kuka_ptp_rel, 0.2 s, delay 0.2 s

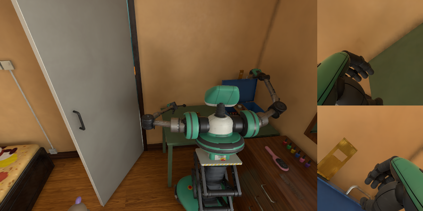R joints 118 70 -81 69 79 -31 -1, 714 -525 424, 70 -14 -70, 71 5 70, 25, tips 15 27 124, 21 67 125, 4 67 125, -13 68 121, -28 70 110. L joints 96 83 -88 131 38 -59 68, 538 288 136, 26 3 -96, -96 -9 -27, 48, tips 15 -15 124, 21 -78 126, 4 -78 125, -12 -79 122, -27 -81 109. Torso joints 159. Base. Camera -813 421 1080, 84 0 -54, -1 -100 -3

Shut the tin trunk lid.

R: PTP_REL {A1 0.04, A2 -0.29, A3 0.04, A4 -0.47, A5 0.03, A6 -0.06, A7 -0.37}
R: GRIP(25.7)
L: PTP_REL {A1 0.00, A2 -0.16, A3 0.03, A4 -0.01, A5 -0.01, A6 -0.15, A7 0.07}
L: GRIP(48.1)
